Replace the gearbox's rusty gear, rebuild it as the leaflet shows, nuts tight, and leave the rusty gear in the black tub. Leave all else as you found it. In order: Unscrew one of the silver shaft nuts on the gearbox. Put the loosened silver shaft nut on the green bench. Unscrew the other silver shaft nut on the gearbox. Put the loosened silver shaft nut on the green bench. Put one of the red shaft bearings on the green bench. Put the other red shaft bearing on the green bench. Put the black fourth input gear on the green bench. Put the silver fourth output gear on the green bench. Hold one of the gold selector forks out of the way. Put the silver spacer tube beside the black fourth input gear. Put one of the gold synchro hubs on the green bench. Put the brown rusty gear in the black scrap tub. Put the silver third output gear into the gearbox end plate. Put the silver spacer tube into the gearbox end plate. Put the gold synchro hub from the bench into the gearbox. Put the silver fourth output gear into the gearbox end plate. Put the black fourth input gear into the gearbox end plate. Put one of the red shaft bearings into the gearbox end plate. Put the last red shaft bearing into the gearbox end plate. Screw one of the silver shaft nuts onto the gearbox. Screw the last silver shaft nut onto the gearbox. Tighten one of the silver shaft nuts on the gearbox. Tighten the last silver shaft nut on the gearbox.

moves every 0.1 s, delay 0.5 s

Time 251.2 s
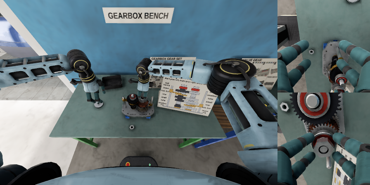C552 R506624344500600499528501596028t518478631i519522631m481522631r481477631e569550304 L443605326500600500499500600047t519531631i519469631m481469631r481531631e387538275 E500552

R501499499500577500500
R501499499500576500500
R501499499500576500500
R501499499500576500500e496494500
R501499499500576500500
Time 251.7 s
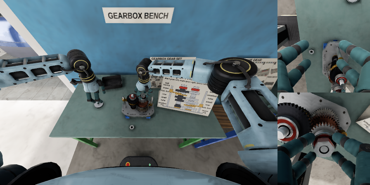C552 R506624344500600500593500537026t518479631i519521631m481522631r481479631e569549304 L443605326500600500499500600047t519531631i519469631m481469631r481531631e387538275 E500552

R501499499500577500500
R501499499500577500500
R501500498500577500500
R501500499500576500500
R501499498500576500500
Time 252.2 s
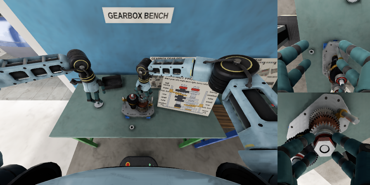C552 R506624344500600500574500433026t518479631i519521631m481522631r481479631e568547304 L443605326500600500499500600047t519531631i519469631m481469631r481531631e387538275 E500552

R501499499500576500500
R501499498500576500500e494492500
R501500499500576500500t500506500i500495500m500495500r500506500
R501500499500577500500
R501499499500573500500t500506500i500495500m500495500
